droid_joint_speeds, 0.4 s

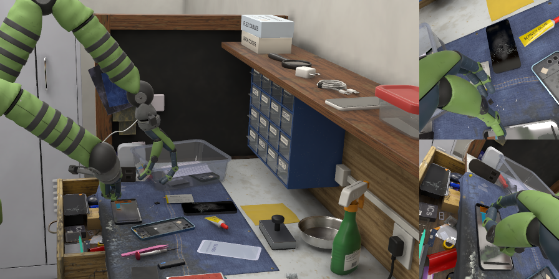R joints -70 79 -24 70 -101 -49 73, 340 467 37, -7 15 -99, -40 90 17, 0, tips 35 91 109, 30 118 144, 5 30 68. L joints 7 11 -45 119 -13 20 19, 374 606 100, -14 -30 -94, -50 -80 33, 56, tips 15 -6 146, 23 -77 144, 6 -76 144. Torso joints 472. Camera 1388 -748 759, -49 81 -30, 85 53 3

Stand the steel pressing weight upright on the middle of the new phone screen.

[-0.03, -0.27, -0.05, 0.36, 0.08, 0.06, -0.09, 1.00, 0.000, 0.000, 0.000, 0.000, 0.000, 0.000, 0.000, 0.000, 0.000, 0.74, 0.06, 0.86, -0.18, 0.70, -0.18, -1.16, 0.53, 0.000, 0.000, 0.000, 0.000, 0.000, 0.000, 0.000, 0.000, 0.000, 0.002]
